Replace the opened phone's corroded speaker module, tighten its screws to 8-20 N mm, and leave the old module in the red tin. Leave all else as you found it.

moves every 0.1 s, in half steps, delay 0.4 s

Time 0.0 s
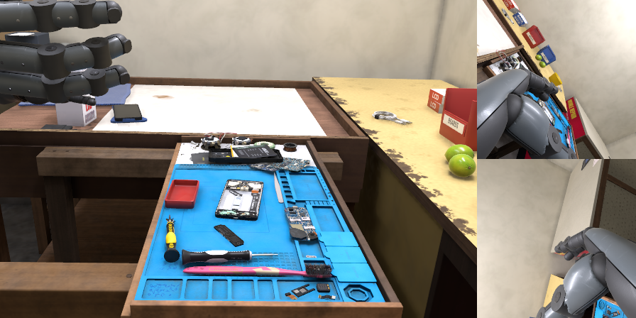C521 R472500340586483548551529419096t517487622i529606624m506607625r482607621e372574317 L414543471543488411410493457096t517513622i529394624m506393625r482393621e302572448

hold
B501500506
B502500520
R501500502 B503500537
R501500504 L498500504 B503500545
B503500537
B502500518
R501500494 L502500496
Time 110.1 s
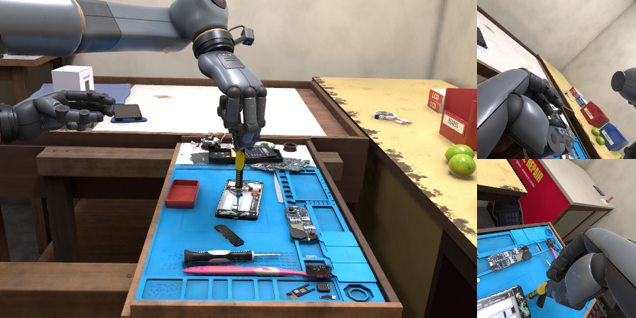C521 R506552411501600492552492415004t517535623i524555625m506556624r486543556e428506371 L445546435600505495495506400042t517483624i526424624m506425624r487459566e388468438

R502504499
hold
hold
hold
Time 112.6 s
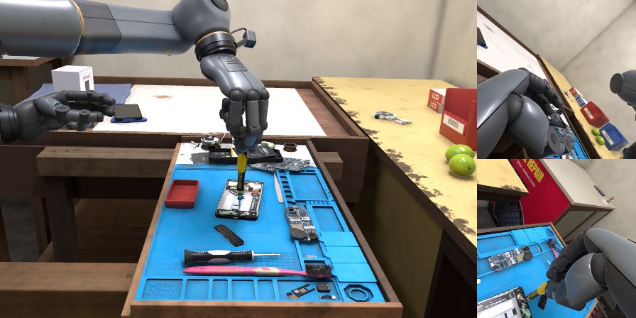C521 R506553412501600492552492415004t517534623i524555625m506556624r486543556e427506373 L445546435600505495495506400042t517483624i526424624m506425624r487459566e388468438

Rt500509497i500495498
Rt500511497i500494498m500495498
R499506498500498500500
R500506500500482500500t501511497
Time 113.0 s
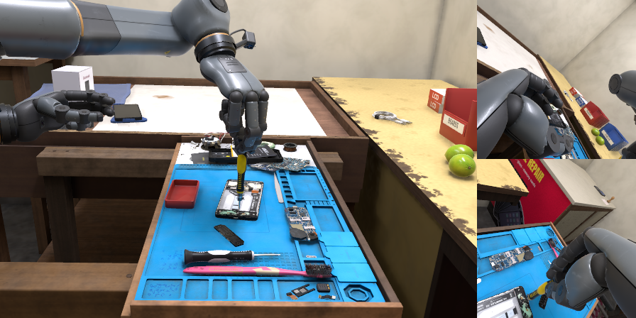C521 R506553412501600492552492415004t517535623i524555625m506556624r486543556e426507374 L445546435600505495495506400042t517483624i526424624m506425624r487459566e388468438

R500506500500466500500e540522422
R499504498500458500500e534534420
R498504501501458502500e521536433
R498504501501454502500
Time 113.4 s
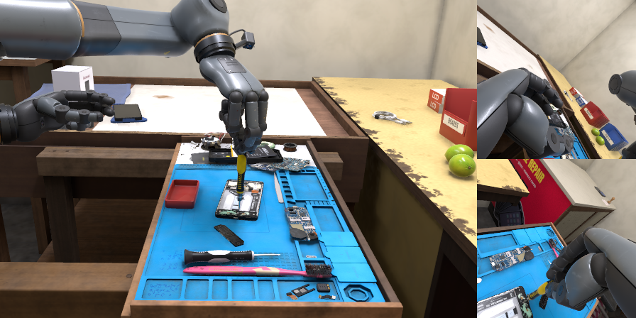C521 R506553412502600491556492418004t516535623i524555625m506556624r486543556e429507369 L444546435600505495495506400042t517483624i526424624m506425624r487459566e388468438

R498504501500432500500
R497504500500406500500
R494504499500392500500
R493504498501390502500
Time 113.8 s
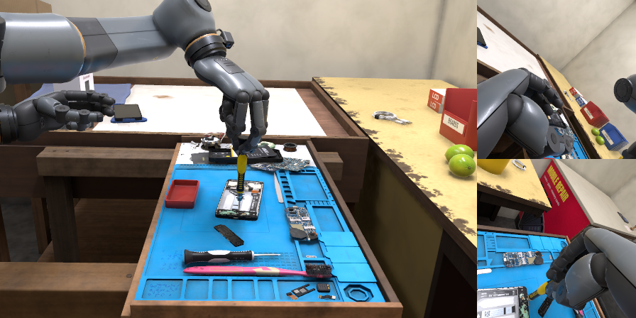C521 R506553412504600493579492440004t516535623i524555625m506556624r486543556e435513354 L445546435600505495495506400042t517483624i526424624m506425624r487459566e388468438

R493504498501390502500
R495506497500390500500
R496506495500396500500
R498506494501404502500
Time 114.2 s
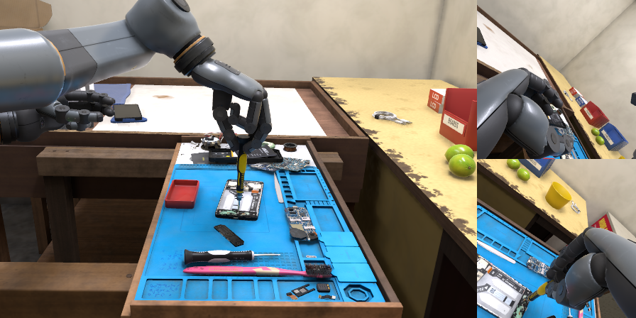C521 R505553413508600497599492509004t516535623i524555625m506556624r486543556e438515330 L445546435600505495495506400042t517483624i526424624m506425624r487459566e388468438

R498506494501410502500
R499506493500412500500
R499506493500412500500
R499504493501416502500
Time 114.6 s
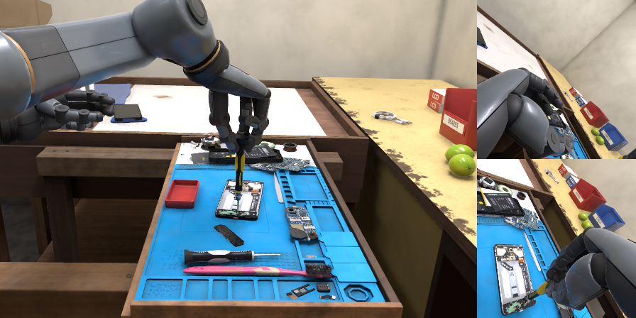C521 R504553412507600503566493575004t516535623i524555625m506556624r486543556e436513317 L445546435600505495495506400042t517483624i526424624m506425624r487459566e388468438

R501504494501420502500
R500504497500426500500
R497504500500454500500
R497504500498482501500
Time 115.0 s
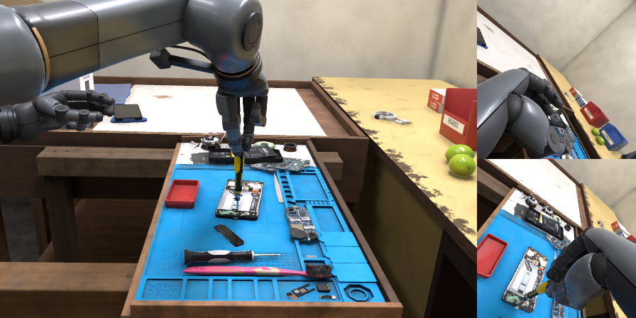C521 R504553411504600507509492599004t516535623i524555625m506556624r486543556e438512324 L445546435600505495495506400042t517483624i526424624m506425624r487459566e388468438

hold
hold
hold
R500498500
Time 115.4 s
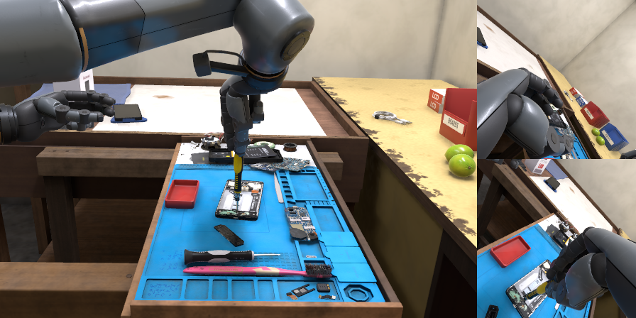C521 R504553411501600508474492596004t516535623i524555625m506556624r486543556e438509338 L445546435600505495495506400042t517483624i526424624m506425624r487459566e388468438

R500490500500506500500
R502490499500532500500t502509497i500495498m500495498
R502494499500560500500t502507498i500496498m500496498e496512411
R500500500500574500500
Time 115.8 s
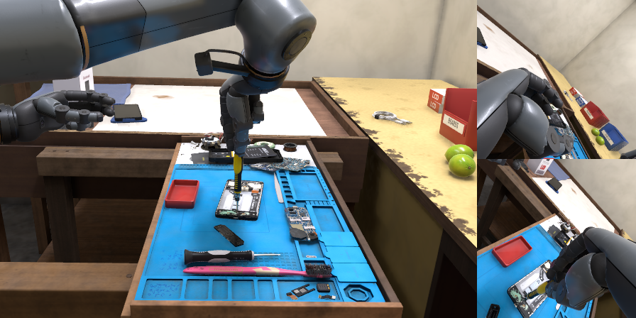C521 R504553411501600508474492596004t516535623i524555625m506556624r486543556e438509338 L445546435600505495495506400042t517483624i526424624m506425624r487459566e388468438

R498500501502582499500t501509497i500495498m500495498
R498502504503586500500t501510497i500494498
R498500507503588500500t501511497e490526472
R499498506503592500500
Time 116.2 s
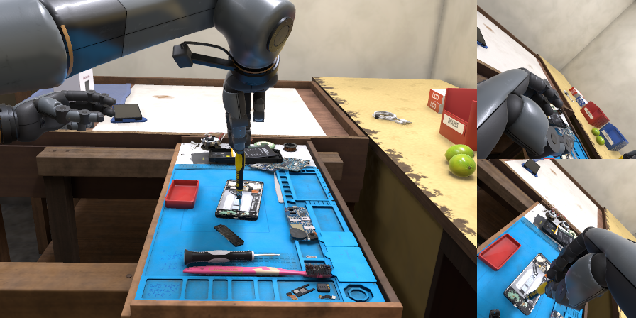C521 R504552410504600506511493599004t517535623i524555624m506556624r486543556e438511323 L445546435600505495495506400042t517483624i526424624m506425624r487459566e388468438

R502498503502598499500
R505498503500604500500m500494497
R505500503500610500500
R504500502500612500500
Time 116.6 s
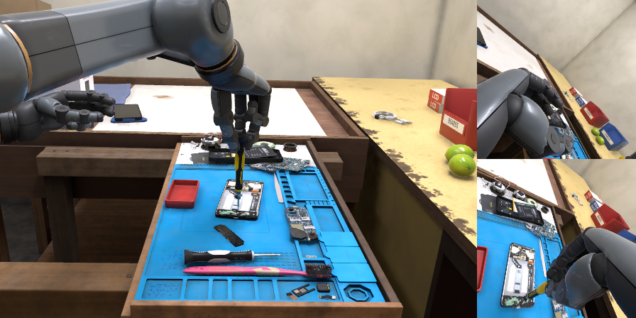C521 R504552411507600503568493573004t517535623i524555625m506556624r486543556e436514316 L445546435600505495495506400042t517483624i526424624m506425624r487459566e388468438

R504498502499612498500
R503498500497612500500e493490630
R501498502498604501500
R498500501498580501500e480474607
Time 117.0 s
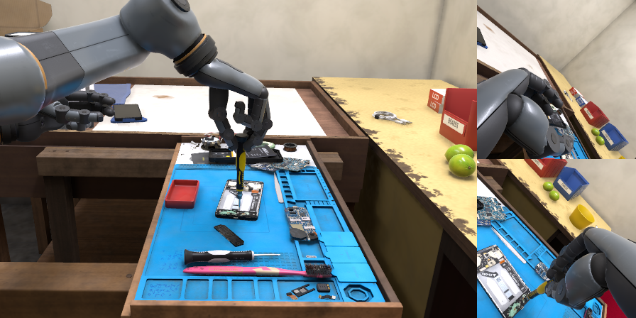C521 R505552411507600498600493503004t517535623i524555625m506556624r486543556e437518330 L445546435600505495495506400042t517483624i526424624m506425624r487459566e388468438

R497502500497562502500e478464591
R500500497498556501500e471458586
R500498497500548500500
R498496501500528500500
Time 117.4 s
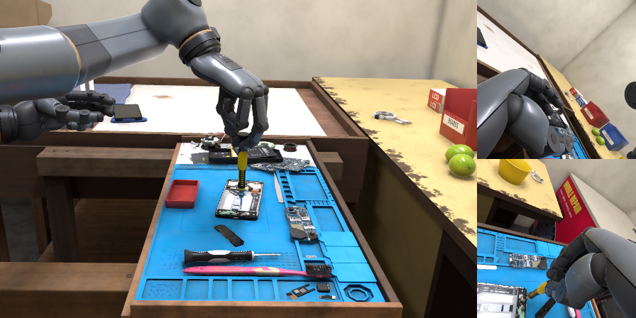C521 R506552412504600494577493436004t517535623i524555625m506556624r486543556e434515355 L445546435600505495495506400042t517483624i526424624m506425624r487459566e388468438

Rt501510497m500495498
Rt500506498i500496499m500496499
R500500497
Rm500496498
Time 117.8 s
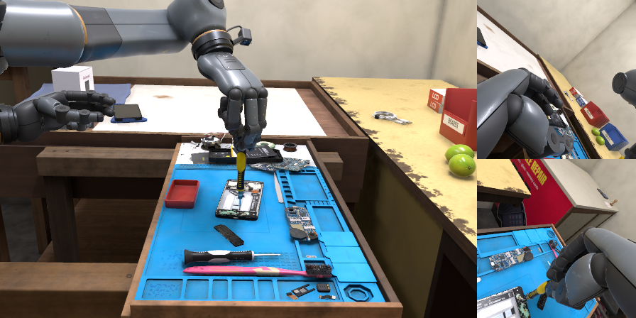C521 R506552411501600492552493415004t517535623i524555625m506556624r486543556e428508371 L445546435600505495495506400042t517483624i526424624m506425624r487459566e388468438

R498502501
R497504502
hold
hold
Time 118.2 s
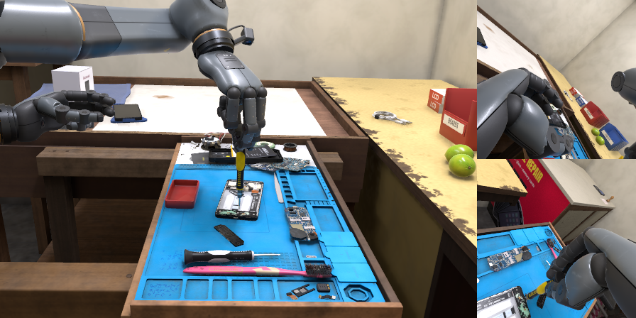C521 R506552411501600492552493415004t517534623i524555625m506556625r486543556e428508371 L445546435600505495495506400042t517483624i526424624m506425624r487459566e388468438

R502500499
R503500498
hold
hold
hold
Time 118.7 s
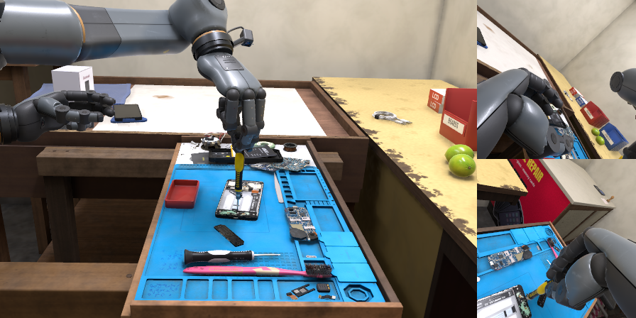C521 R505552412501600492552493415004t517534623i524555625m506556624r486543556e428508371 L445546435600505495495506400042t517483624i526424624m506425624r487459566e388468438

R500502500
R500504500
R500506500
R500506500
R500506500
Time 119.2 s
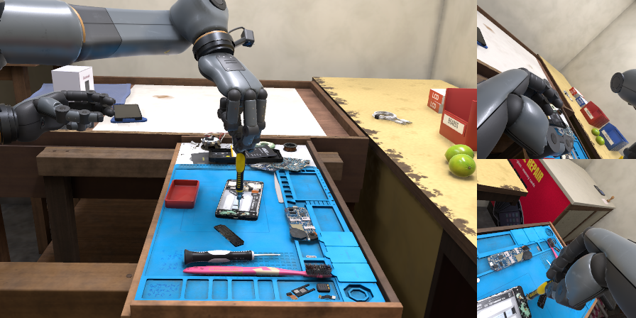C521 R506553411501600492552493415004t517534623i524555625m506556624r486543556e428508372 L445546435600505495495506400042t517483624i526424624m506425624r487459566e388468438

Rt501509497i500495498m500496498
Rt501510497m500495498
Rt501511497i500494498
R498506501498496501500
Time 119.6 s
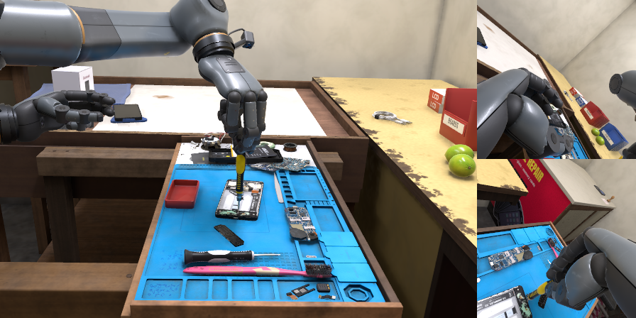C521 R506553411502600492552492415004t517535623i524555625m506556624r486543556e427509372 L445546435600505495495506400042t517483624i526424624m506425624r487459566e388468438

R498506501498480501500
R498506501500462500500e538528422
R500504500500452500500e532536418
R500504500500450500500
R498504501500434500500
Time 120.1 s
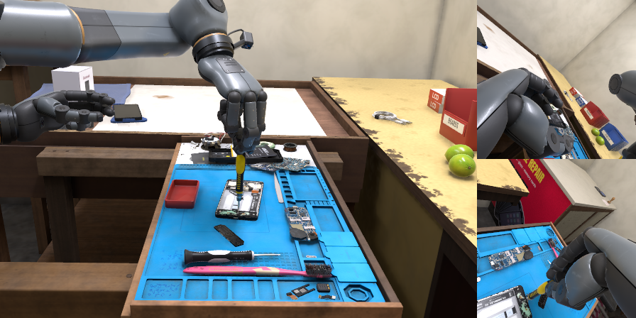C521 R506553412502600491557492418004t517535623i524555625m506556624r486543556e429510368 L444546435600505495495506400042t517483624i526424624m506425624r487459566e388468438

R497504502501410502500
R496504498501394502500
R495504497500390500500e507502380
R496504498500388500500
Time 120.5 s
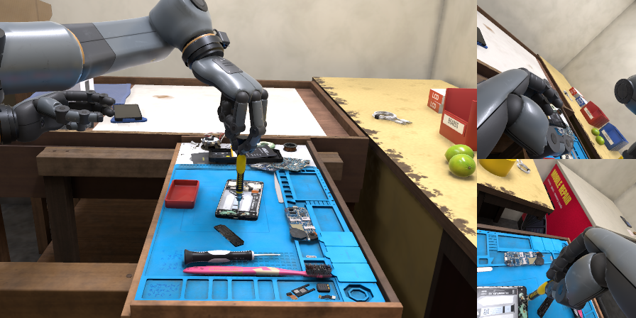C521 R506553412506600493584492447004t517535623i524555625m506556624r486543556e435516351 L445546435600505495495506400042t517483624i526424624m506425624r487459566e388468438

R494506499500388500500
R495506497500394500500
R498506494501404502500
R501506494501410502500
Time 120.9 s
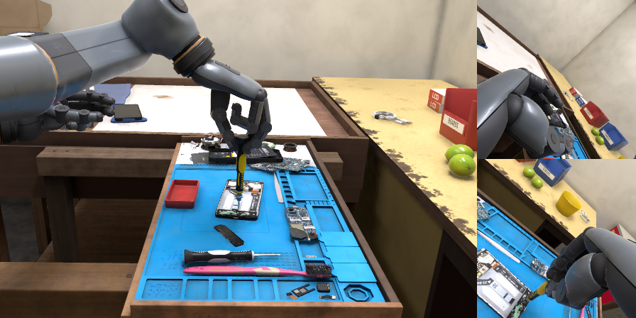C521 R505553412508600498597492523004t517535623i524555625m506556624r486543556e437516326 L445546435600505495495506400042t517483624i526424624m506425624r487459566e388468438

R501506494500412500500
R501506494500410500500
R499506496500414503500
R499506496500420503500
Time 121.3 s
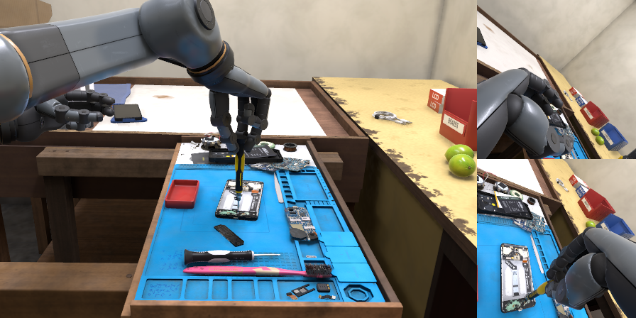C521 R504553412507600504557493582004t517535623i524555625m506556624r486543556e436514317 L445546435600505495495506400042t517483624i526424624m506425624r487459566e388468438

R500504497500424500500
R499504498500444500500
R497506500501472502500
hold
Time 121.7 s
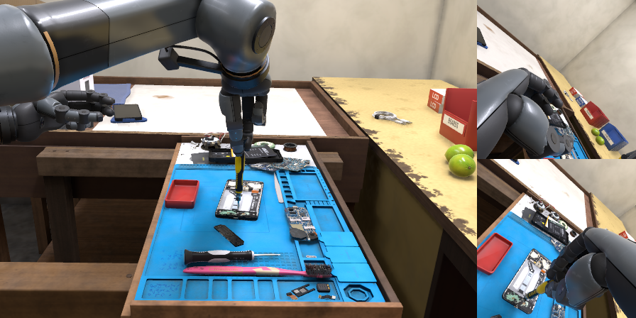C521 R504553411503600507499493600004t517535623i524555625m506556624r486543556e438512328 L445546435600505495495506400042t517483624i526424624m506425624r487459566e388468438

hold
hold
R500498500
R500490500497506500500
